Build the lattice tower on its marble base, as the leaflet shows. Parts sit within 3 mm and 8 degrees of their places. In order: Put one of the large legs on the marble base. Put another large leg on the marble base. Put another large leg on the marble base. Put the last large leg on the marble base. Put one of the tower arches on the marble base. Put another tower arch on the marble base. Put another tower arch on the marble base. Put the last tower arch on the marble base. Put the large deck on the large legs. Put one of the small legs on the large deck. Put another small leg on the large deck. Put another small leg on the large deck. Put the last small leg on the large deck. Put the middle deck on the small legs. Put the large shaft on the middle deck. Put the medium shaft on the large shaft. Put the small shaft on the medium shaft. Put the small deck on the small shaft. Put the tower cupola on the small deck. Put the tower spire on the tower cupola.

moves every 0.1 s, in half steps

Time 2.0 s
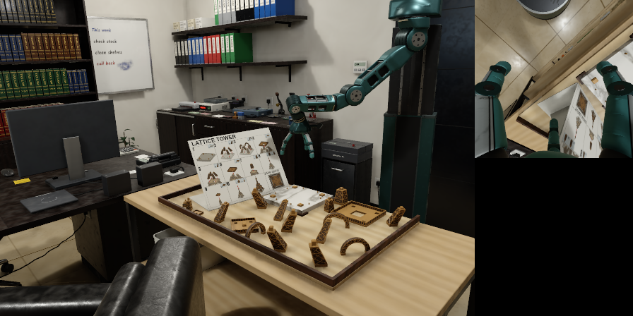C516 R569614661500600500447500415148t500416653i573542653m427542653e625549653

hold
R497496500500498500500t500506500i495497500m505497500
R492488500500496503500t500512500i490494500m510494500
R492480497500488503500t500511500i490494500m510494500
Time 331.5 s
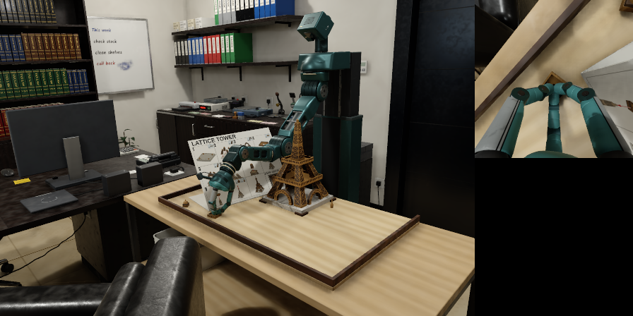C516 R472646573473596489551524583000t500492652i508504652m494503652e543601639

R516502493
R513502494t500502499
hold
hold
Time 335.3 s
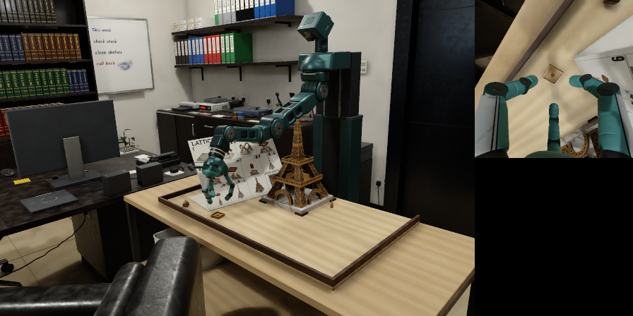C516 R473631572500600500559500581060t500461652i533519652m467519652e532578631

R500510500e500512500
R500526500e500528500
R500536500e500538500
R500534500e500536500
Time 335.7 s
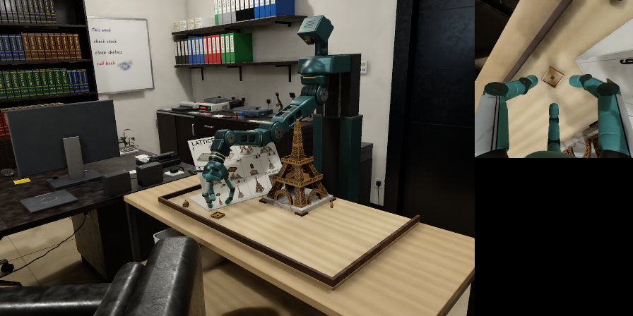C516 R473637572500600501559500581060t500461652i533519652m467519652e532583631

R500522500e500524500
hold
hold
hold
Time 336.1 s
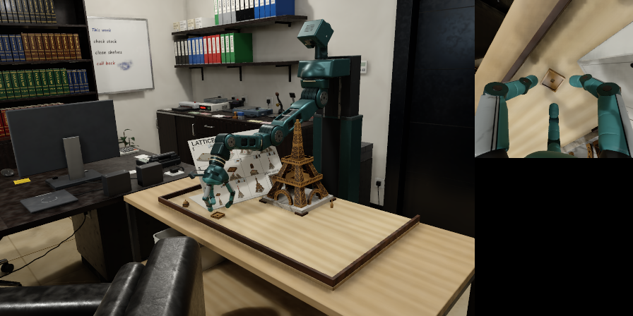C516 R473639572500600500559500581060t500461652i533519652m467519652e532586631

hold
R500506500
R500510500
R502518501
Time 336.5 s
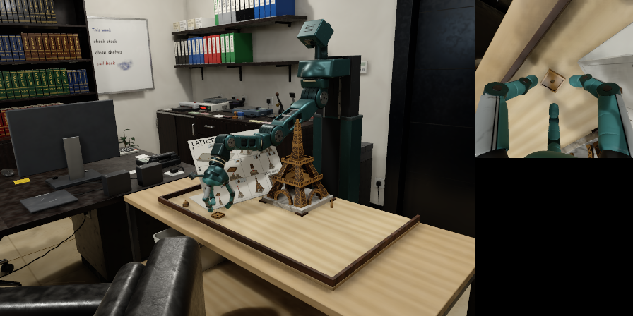C516 R473640572500600501559500581060t500461652i533519652m467519652e532586631

R502526501
R500530500498500499500
R500528500
R500520500
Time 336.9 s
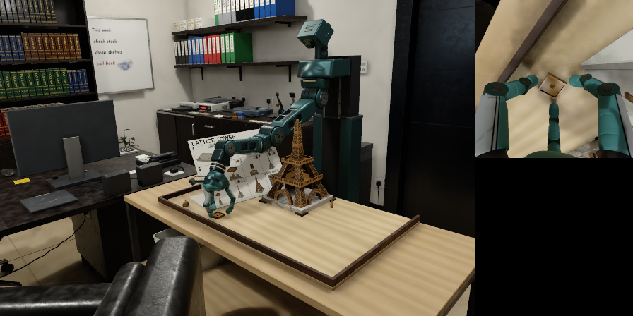C516 R473646572500600500559500581060t500461652i533519652m467519652e532587631

R500514500
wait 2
R500502500
Ri500500501
hold
Ri501500501
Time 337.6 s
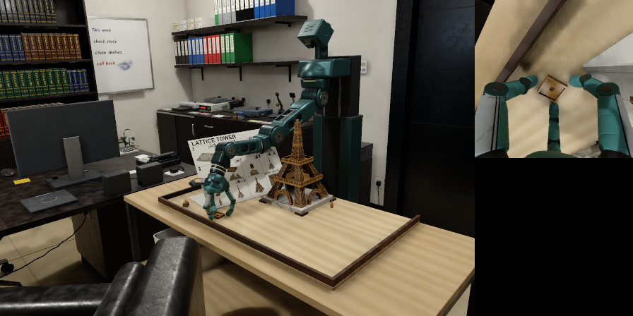C516 R473648572500600500559500581060t500461652i533519652m467519652e532587631

R500504500
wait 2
Rt500504500i496498500m503498500
hold
Rt500504500
